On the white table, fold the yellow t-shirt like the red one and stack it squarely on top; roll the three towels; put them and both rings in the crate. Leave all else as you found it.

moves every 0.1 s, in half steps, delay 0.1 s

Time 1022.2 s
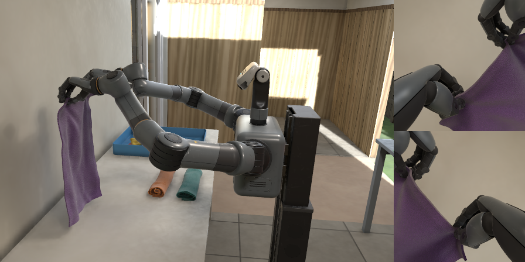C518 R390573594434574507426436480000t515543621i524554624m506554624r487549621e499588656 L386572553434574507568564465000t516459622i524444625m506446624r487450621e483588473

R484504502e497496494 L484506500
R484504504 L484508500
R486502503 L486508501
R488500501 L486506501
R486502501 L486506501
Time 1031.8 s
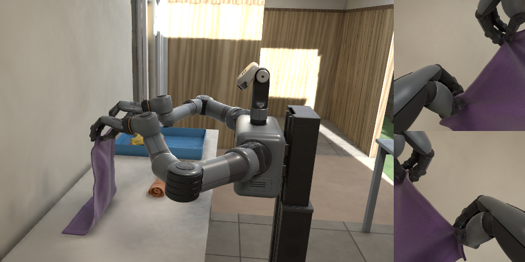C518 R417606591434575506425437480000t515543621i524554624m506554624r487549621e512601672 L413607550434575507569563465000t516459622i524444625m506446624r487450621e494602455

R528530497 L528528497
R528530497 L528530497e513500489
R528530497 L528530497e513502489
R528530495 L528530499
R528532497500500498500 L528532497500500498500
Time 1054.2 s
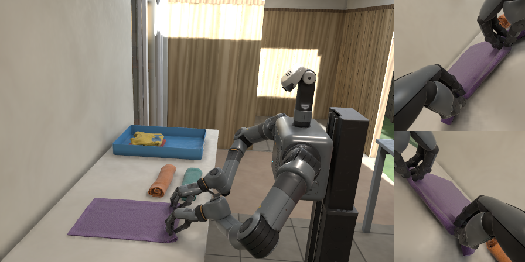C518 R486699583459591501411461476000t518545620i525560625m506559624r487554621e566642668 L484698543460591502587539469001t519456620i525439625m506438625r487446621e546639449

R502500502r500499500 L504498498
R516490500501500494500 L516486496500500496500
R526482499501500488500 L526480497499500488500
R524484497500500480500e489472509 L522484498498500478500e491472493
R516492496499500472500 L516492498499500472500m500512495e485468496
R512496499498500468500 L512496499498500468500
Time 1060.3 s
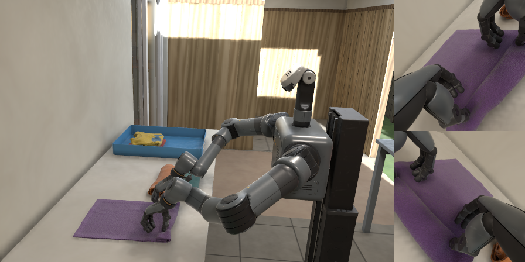C518 R471696585504600500402504482030t517524624i526570625m506571625r485571621e548628661 L467695544505600499593495464034t517479623i526430624m506429625r485429621e531627457

R504480500499500494500 L504480500500500496500
R504470500499500492500t500496500i500504500m500504500r500504500 L504470500499500492500t500504500i500496500m500496500r500496500e494472497
R506468497499500490500t500497500e492470503 L504468500499500490500t500502500
R512476499500500498500t500497500i500503500m500503500 L510474499500500498500i500497500
R520488498501500512500r500501500 L522488498501500512500r500499500
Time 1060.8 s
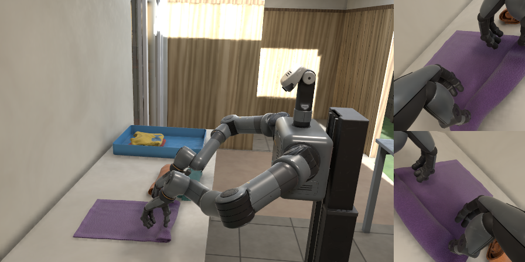C518 R472690585510600499402509482038t516520624i526574625m506575625r485575621e547624662 L468689544510599499593490464041t517483624i526426624m506425625r485425621e530622457

R530500499502500522500r500501500 L530498497502500522500m500499500r500499500
R534502496503500526500 L534502496503500526500i500499500
R534504496503500526500t500499500i500501500m500501500r500502500 L534504498503500526500t500501500i500499500m500499500r500499500
R532504497503500524500r500501500 L532504499503500524500m500499500r500499500
R526506497503500524500t500497500i500503500m500503500r500503500 L526506497503500524500t500503500i500497500m500497500r500497500
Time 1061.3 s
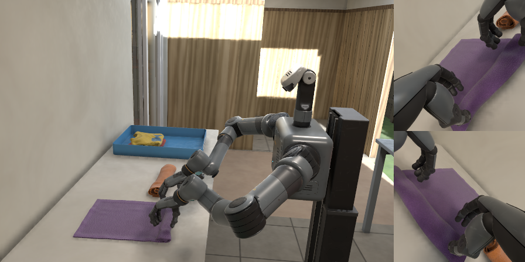C518 R479690584489599501402489482042t516518624i526576625m506576625r485576621e553627666 L475689543489599501593510464043t517483624i526424624m506424625r485424621e536625451

R518512498503500526500 L518512498503502526500t500502500
R514518500503500526500t500496500i500504500m500504500r500504500 L514516498501502528500t500504500i500496500m500496500r500496500
R512520501503500526500 L512518499501500528500
R508518499502500522500t500499500i500500499m500500499r500500501 L510518501502500522500t501500500i500500501m500500499r500501500e516524498
R506518499504500514500i500499500m500499500r500499500 L506518501501500512500t500499500i500501500m500501500r500501500
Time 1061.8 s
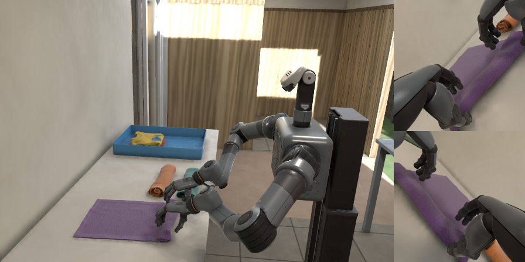C518 R483693584466594503407467482050t516514624i527580625m506581625r484581621e560635668 L479692543466594503587533464051t517487624i527420625m506419625r484420621e543634448

R502518500t501503500m500499500r500497500 L502518500501500506500t500498500i500501500r500503500
R500520500500500502500t501509499i500497500m500498500e500506498 L500520500t500492499i500503499m500502500
R500516500498498504500t500505500i500495500m500495500r500496500e500504498 L500516500500500502500t500498500i500502500
R498508500t500506499m500497499 L498508500500500502500t500496500i500503500r500505500
R496506502t501513498i499491499m500495499r500495500 L496508498500500502500t501489498i499507499m500504499r500505500
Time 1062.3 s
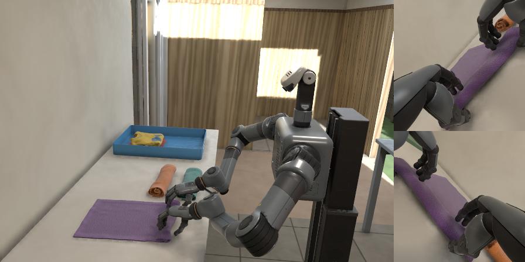C518 R483697584460592503410462481039t517521623i526576625m506576625r485577621e561639667 L480696543461592504585538464042t516481623i526423624m506422624r485423621e545637449

R494506501502500502500t502525493i499485497m500492498r500496500 L492508499500500502500t502477495i499514498m500508499r500505500
R494504501t502523493i499486497m500491498r501494500 L492506499500500502500t502477494i499514497m500509498r500504500
R496502500500500502500t503523491i499485496m500489498r501493500 L496502500500500502500t503476492i499516496m500510498r500505500
R498500500t502515494i499488497m500491499r501493500 L498502500500500504500t502482493i499514496m500510498r501507500
R498502500500500504500t502513495m500493499r501494500 L498502500i499513497m500508499
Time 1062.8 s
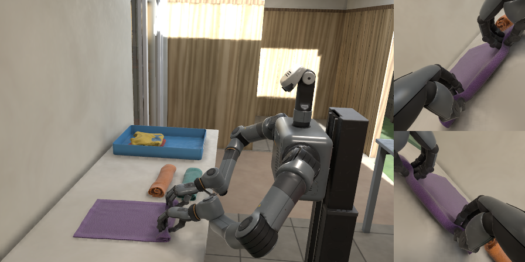C518 R482698584459591504410461481003t518544618i525563622m506565622r486568621e561640666 L478697543459591504585539464007t518457618i525436622m506433622r485431621e545638449

R496504500501500506500t502515494i499486496m500493499r500495500 L496502500500500504500t502485494i499514496m500508499r500505500
R498504500501500508500t502513495r500495500 L498504500501500508500t502484493i499515495m500508498r500504500
R498504500501500510500t502516493i499485495m500493498r500496500 L500504498501500510500t502482492i499516495m500509498r500504500
R500506502501500512500t502515493m500493498r500496500 L500504498501500512500i499517495r500504500
R500506502502502514500t502518492i499483494m500492498r500497500 L498504500502500514500t502482491m500510497
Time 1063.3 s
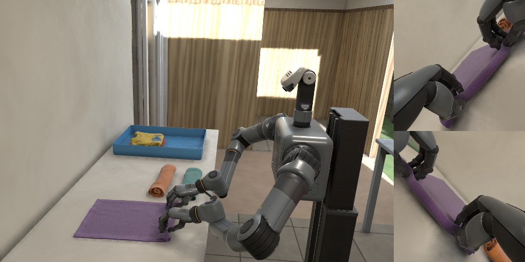C518 R482698584454588504413455480001t518545619i525562624m506561623r486561621e562642666 L478697543454589505582545464004t518457619i525437623m506436624r486438621e546640449

R500506502502500516500t503518491i499482494m500492497 L500506500502500516500t502480491i498518494m500510497r500503500
R498506502502500514500t503519491m500492497r500498500 L500506498500500514500i498519493m500510496r500503500
R498506502r500498500 Lt503479490m500511496
Rt502517492 L498504500500500502500r500502500
Rt502515493i499484494r500498500 Lt502481491
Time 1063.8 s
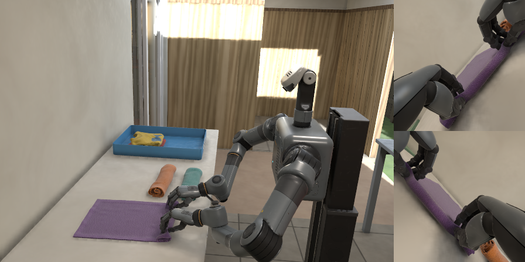C518 R482698584444582505419445480000t518545619i525562624m506560624r487557621e564645665 L478697543444583505576554465003t518457620i525437624m506437625r486442621e548643450

Rt502513495i499485495m500493498 Li498519493
Rt503519491i498481493m500491497 Lt503479490i498520493
Rt503521490i498480493m500491496 Li498520492r500501500
R502500502501500494500t503522489i498479492m500490496r500499500 L502500498499500494500t503478489i498521492m500512495
R510496501500500484500 L510496497498500484500r500502500
R516492500498500478500t503523488m500490495r500499500 L516492498498500478500
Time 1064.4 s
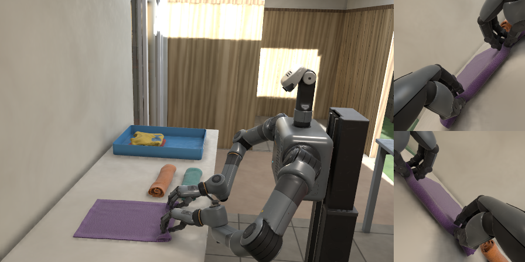C518 R482698584446584505417448480000t518545620i525561625m506560625r487555621e564644665 L478697543446584506578552465003t518457620i525437625m506437625r487443621e548643449

R520488498497500476500i498478491m500489495r500499500e493474511 L520488498495498476500t503477489
R518488498497500476500r500499500e489470509 L518488498495498474500
R516490498497500474500 L514488496497500474500
R512490499497500474500r500499500 L512490497497500474500t503476488i498521491m500512495e485466494
R512488499497500476500 L512490499497500476500e484468498
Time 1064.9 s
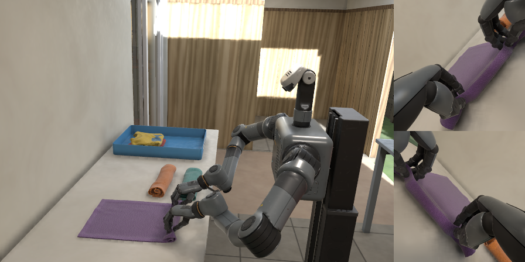C518 R487696583464593503408465481000t518544620i525561625m506558624r487554621e562638668 L483695542464593503587534464003t518457621i525438625m506438625r487445621e546637447

R512490499499500476500 L512490499497500476500
R512490499499500474500t503524487 L512490499497500474500r500501500
R506490499497500474500 L506490499497500474500
R496490500497502476500 L496490500497500476500
R490490501497500476500 L490490501497500476500
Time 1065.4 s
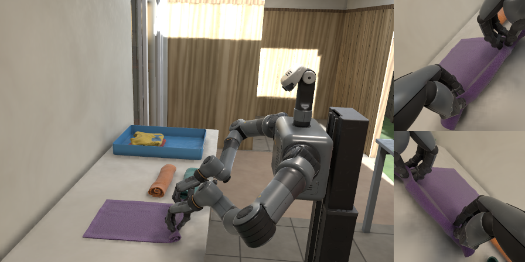C518 R491694583487599501403487481000t518544621i525561625m506558624r487553621e559631669 L487693542487599501592513463003t518458621i525438625m506438625r487445621e542629447

R488490501497500474500 L488490499497500474500
R488490501497500474500 L488490499497500474500i498521492m500512495
R490488501497500476500 L488490501497500476500
R486492502497500474500 L486492502497500474500
R480496502497500472500 L480496500497500472500t503474486r500501499
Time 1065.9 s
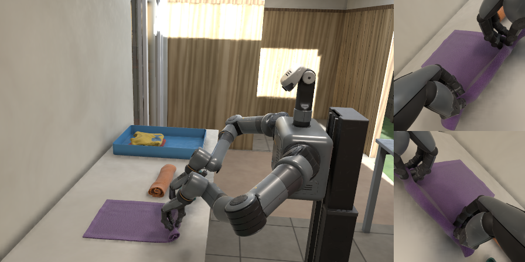C518 R488691583512599499402511482000t518544621i525560625m506558624r487553621e554625667 L484690542512599498592488463003t518459621i525439625m506439625r487445621e536623450

R476500503497500472500 L476500503497500472500i498521491e471482525
R474502503497500472500 L474502503497500472500e469484530
R474500503497500472500 L476502501497498472500
R476500503497500472500 L476502501499498472500t503473486m500512495
R476504503497500474500e468488469 L476504503499500472500
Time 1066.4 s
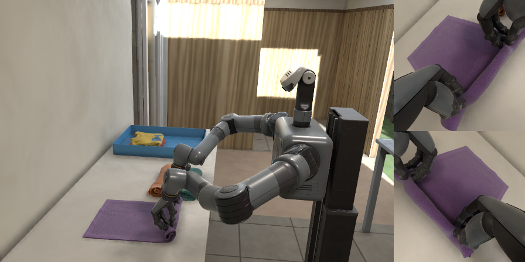C518 R483691584537593496409536481000t518544621i525560625m506557624r487553621e546622661 L479690543537593496586464464003t518459622i525440625m506440624r487446621e529619457

R478508502497500474500e468494465 L476508503497500472500
R478510502497500472500 L476512503497500474500
R478512502497500472500t504525487 L478512502497500474500r500501500
R478514502497500472500r500499500 L478512500497500472500
R478514502497500472500 L478512500497500472500
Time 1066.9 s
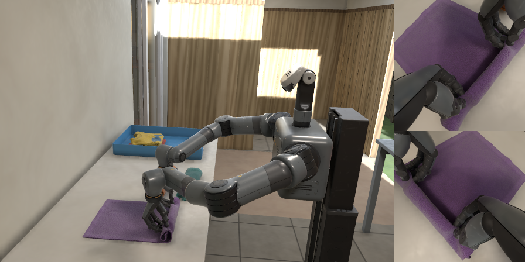C518 R477693584560580494421558480000t518543621i525560625m506557624r487553621e538622651 L473692543560580494574442465003t518459622i525440625m506440624r487447621e522621468

R482510502498500480500i498479491m500491496 L482510502498500480500
Rt504526486 L492504501499500490500
R500500500502500498500 L500500500
hold
hold
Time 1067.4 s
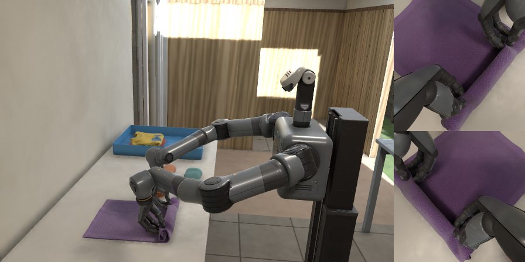C518 R475695585569572493429567479000t518543621i525559625m506557624r487552621e533624643 L471694544570572494566433466003t518459622i525441625m506440624r487447621e518623477

hold
R494502503500500504500 L494504501500500504500
R490504503501500508500 L490504501501500508500
R490506501501500510500 L490504501501500510500
R490506501501500510500t504526487 L490504499501500510500t503475488i498519493m500510496
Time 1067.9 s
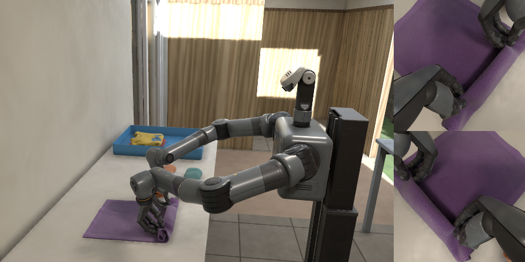C518 R473695585567574494426564480000t518543621i525559625m506557624r487552621e533624643 L469694544567574494569436466003t518459622i525441625m506440624r487447621e518623477

R492502501502500514500t502519491i499484494m500493497r500501500 L492502501502500514500t502481492i499515495m500508497
R494498501502500520500t500503499i499493498m500499500r500505500 L494498501502500520500t502483493i499513495
R496494502502500522500t499492502i500499500m500503501r499507500 L496496500502500522500t501488496i499510497m500506498r500498500
R496494500502500522500t499490502i500500499r499507500 L496494500502500522500t500499500i500504499m500502499r500495501
R492496501503500526500t500487502i500504500m500507500r499507500 L494498501501500526500t499509501i500497499m500497499r499491500e511488473
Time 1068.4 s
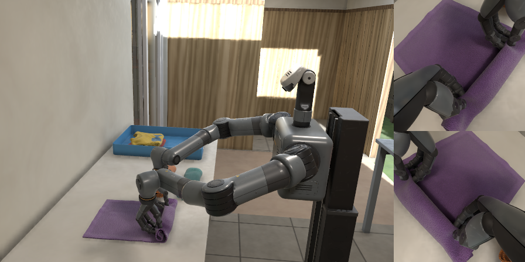C518 R471695585554584495417552481004t517539622i525560625m506559625r486558621e536623647 L467694544554584495578448465004t518460622i525440625m506440625r487446621e520623472

R492500503503500528500t500492501i500502500m500502500r500503500 L492500499501500528500t499506501i500499499m500499499r499494500
R494500501503500530500t500492500i501506500m500506500r499506500 L492500501503500528500t499512501i501493500m500494500r499491500
R494500501503500530500t500499500i500502500m500502500r500502500 L494500501503500530500t500506500i500497500m500498500r500496500
R492498501501500530500t500495500i501507500m500507500r499507500 L494498501503500532500t500508500i501493500m500493500r499493500
R492498501501500530500t500494500i501507500m500507500r499507500e516502520 L492498501503500530500t500506500i501493500m500493500r499493500
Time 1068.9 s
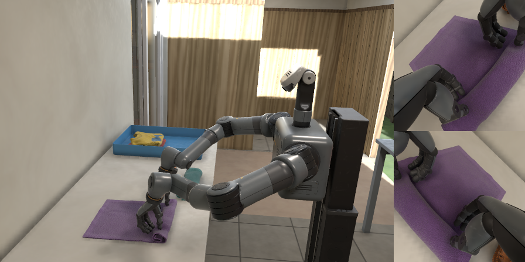C518 R468695585530595498406529481020t517528624i525565625m506565625r486565621e540623654 L464694544530595497589471464020t517472624i525436624m506436624r486435621e524622465

R496500500502500520500 L496500500502500518500
Rt500497500
hold
hold
R504486498500500504500t500498500i500502500m500502500r500502500 L504486500500500504500t500502500i500498500m500498500r500498500
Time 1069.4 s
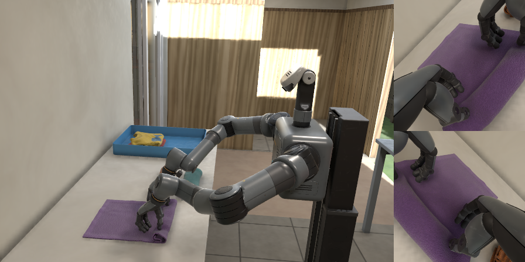C518 R467695585518598498403518482033t517522624i526571624m506572625r485572621e543624657 L463694544519598498591482464032t517477624i526429625m506429624r485429621e526623462

R508472497501498508500 L510472497501500510500
R510466497501498510500t500497500i500503500m500503500r500503500 L511466495501500512500t500504500i500497500m500497500r500497500
R512470497501498512500 L513470494501498512500t500503500
R518482496502500516500t500497500i500503500m500502500r500503500 L520482496502498516500t500503500i500497500m500497500r500497500
R526496497502500520500m500502500 L528496497502500520500t500502500
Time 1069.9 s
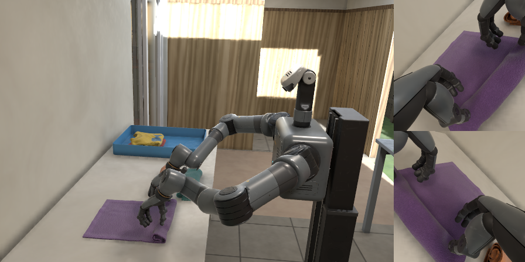C518 R469689585510600499402509480039t517519624i526574625m506575625r485575621e545622660 L465688543509600499593491465039t517481624i526426625m506426625r485425621e529621458

R534502496503500524500t500497500i500502500m500502500r500502500 L534502496500500522500t500503500i500497500m500497500r500497500
R536502496503500524500i500502500m500502500 L536502496501500524500
R534504496503500524500t500497500i500502500m500502500r500502500 L534502496503500524500t500503500i500498500m500498500r500498500
R532506499503500524500i500502500m500502500r500502500 L532504499503500524500i500498500m500498500r500498500
R524512499503500528500t500496500i500503500m500504500r500504500 L524510497503500528500t500504500i500497500m500497500r500497500e527524485
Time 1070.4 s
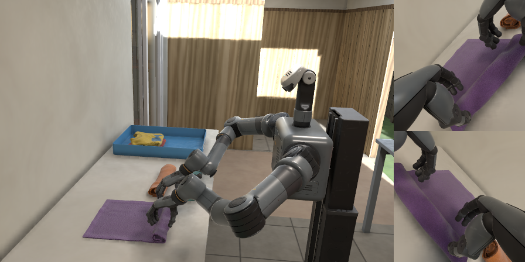C518 R477689584488599501403488481046t516516624i526578625m506578625r485578621e552627665 L473688543488599501593512465046t516484624i526422625m506422625r485422621e536625451

R516516498503500530500t500498500m500502500r500502500 L518516500503500530500t500502500i500498500
R512520499503500532500t500496500i500505500m500504500r500504500 L514520498501502532500t500504500i500496500m500496500r500496500
R512522499503498530500t500499500i500502500m500501500r500502500e524536501 L512522499501502530500t500501500i500498500m500498500r500498500
R508522499502498520500e516526498 L508522499502500520500i500499500
R504520500501500510500t500502500i500498500m500498500r500498500e508516497 L504520502501500510500t500498500i500502500m500502500r500502500
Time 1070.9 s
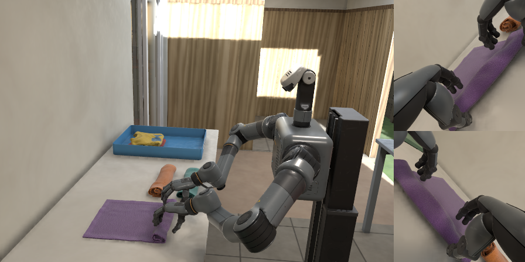C518 R480693583462592503409463480054t516512624i527582625m506582625r484582621e559636667 L477692542462592503586537465054t516488624i527418625m506418625r484418621e543634448

R502520500501500506500t501505500 L500518500501500506500t501495500m500501500
R500518500t500503500i500498500m500497500 L500518500500500504500t500498500i500502500m500502500
R498512500t500504500i500498500r501494500 L498512498t500496500i500502500r501506500
R496508502t501512499i499492500m500496499r501493500 L496508500t501488498i499508499m500505499
R492508503t502522495i499486498m500493498 L494510501t502478495i499513498m500508498r500505500
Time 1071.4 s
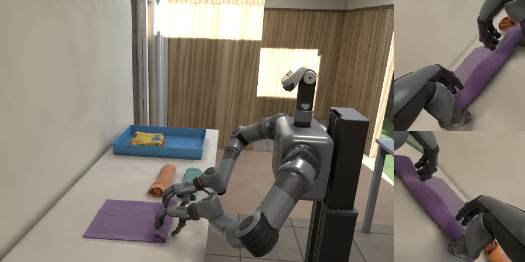C518 R480696583458591504411460479046t516517624i527579625m506579625r485577621e561640666 L477695542458591503585541465046t516483623i526421625m506420625r485422621e545638449

Rt502525494i499485497m500491498r500496500 L492508501t502475494i499515497m500509498r500504500
R494502501498500502500t502525492i499484496m500489498r500494500 L494502501t502476493i499515497m500510499r501506500
Rt502518494i499487497m500490499r501493500 L498500500500500502500t502483495i499513497m500509499r501507500
R498502500t502512496i499489498m500492499r501493500 L498502500t501489496i499511498m500509499r501507500
R496504500t502512495i499487497m500492499r501494500 L496504500t501490497i499511498m500508499r501506500
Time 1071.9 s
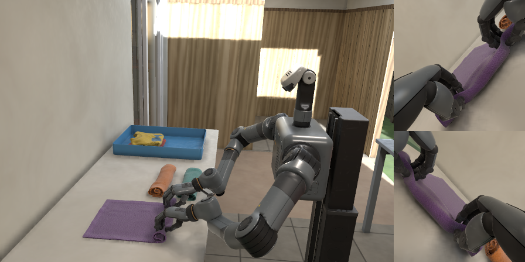C518 R479697583457590503411459480008t518542619i525565623m506567623r485569621e561640665 L475696543458591504584541465005t519456617i525437622m506432623r485430621e545639450

R496504502503500506500m500492498r500495500 L496504498501500506500m500508499r501506500
R498504502503500510500t502515494i499485496m500492498r500496499 L498504498501500510500t501487495i499513496m500508498r500505500
R498506502502502514500t502517493i499484495m500491497r500497499 L498504498500500514500m500508498r500505500
R498506502502502516500t502518492i499483495m500490497r500497500 L498506498500500516500t502485493i499515495m500509497
R498508502502500520500t503520491i499482494r500497500 L498506500502500520500t502483492i499517494m500510497r500503500e506514503
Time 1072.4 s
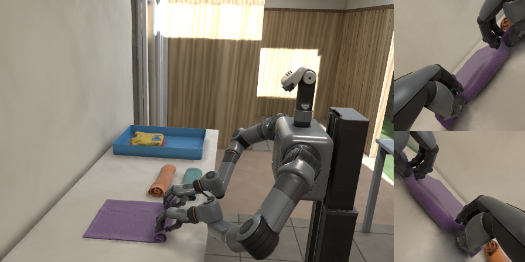C518 R478698583450587504415452480006t518542619i525564624m506564624r486561621e562642665 L475697543450586504580548465002t519455619i525438624m506436624r486439621e546641450

R498508502502500522500m500489496 L498506500502500520500t502482492
R500506502502500514500t503521490i498481493r500498500 L500506498502500514500m500510497r500502500
Rt503520491r500498500 Lt502484492i499516494r500502500
Rt502519492i498481494r500498500 Lt501486494i499516495r500503499
Rt502517492i499482494m500489496 Lt501489496i499514496m500509497
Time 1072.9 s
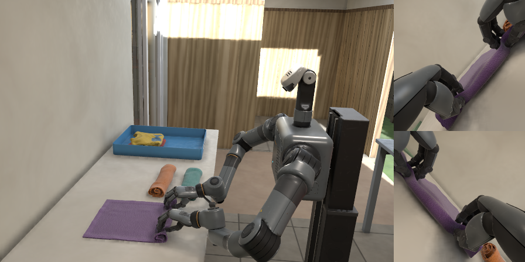C518 R478698583440580505421442479005t518543620i525564625m506564625r486558621e564646664 L475697543440580506574558466001t519455620i525438625m506437625r486443621e547644450

Rt502517493r500498500 Lt501491497i499513496m500508497
Rt502518492 Lt501489496i499514495m500508497r500502500
Rt503522490i498479492m500488495 Lt502479490i498520492m500511495r500502500
R498502502500500498500t503522489m500487495r500498499 L498502498t502478489m500512495
R506498501499500488500t503522489e495486507 L506498497497498488500
R518492500497500476500 L518494496497498476500i498521492
R524490497499500472500t503523489i498478492 L524490495497500470500t503478488r500502500
R526488497499500470500r500498500 L526488497497500470500i498521491m500513495
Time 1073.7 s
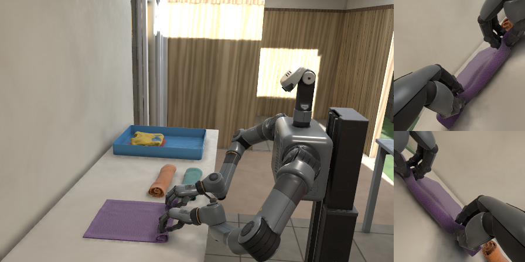C518 R481697583450586504415451479005t518542621i525564625m506563625r487557621e563643665 L477696542449586504580549466000t518455620i525439625m506438625r487444621e547642449

R524486497497502472500t503524488m500487495 L524488497497500472500t503477488i498521491
R520486498497500474500 L520488498497500474500
R518488498497500474500t503525487 L516486498497500474500t503476487r500502500
R516486498499500474500t503526487i498479491m500487494e485468506 L516486498497500474500i498522491e485466496
R516486498499500476500r500498500e484468504 L516486498497500474500e484464498
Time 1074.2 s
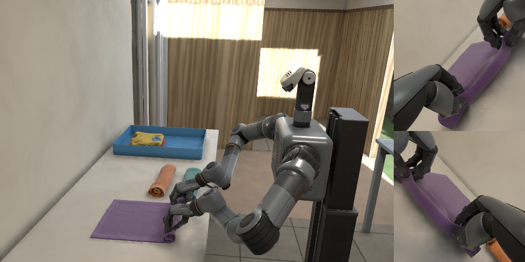C518 R487694583473596502406474481004t518541621i525562625m506561625r487555621e562637668 L483693542473596502590526465000t518456621i525439625m506439625r487446621e545635447

R514486498497500476500e486470504 L514486498497500476500m500512495
R506488499497500474500i498479492 L506488499497500476500t503475487
R494488499497500474500 L494490501499498474500m500512495
R488490499497500476500m500488495 L486490502499498474500
R486490502497500476500t503528486 L486490500497500474500
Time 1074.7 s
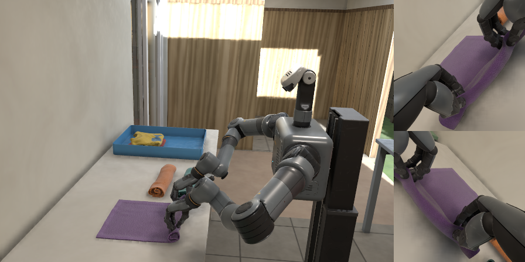C518 R490692583493600500402493481004t518540622i525561625m506561625r487554621e557629668 L486691541493600501593507465000t518457621i525440625m506440625r487447621e541627447

R488490501497500474500m500488495 L488490499497500476500
R488490501499500474500i498479492 L488490501497500476500
R482492502499500474500 L482494502497500474500t503474486
R474498503497500474500m500488495r500499500 L474498503497500472500m500512495
R470502503497500472500t504530485 L470502503499500472500
